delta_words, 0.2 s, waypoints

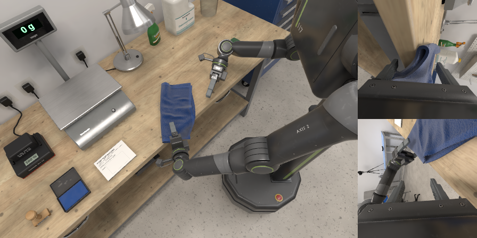R 73 758 577, -38 50 -78, 7 86 51, 60. L -88 852 441, -22 34 91, -8 -94 33, 90. Camera 1743, -7 85 51, 100 8 0

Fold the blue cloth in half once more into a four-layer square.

R right 0 tipaway 0 L right 6 up 7 near 7 tipaway 0
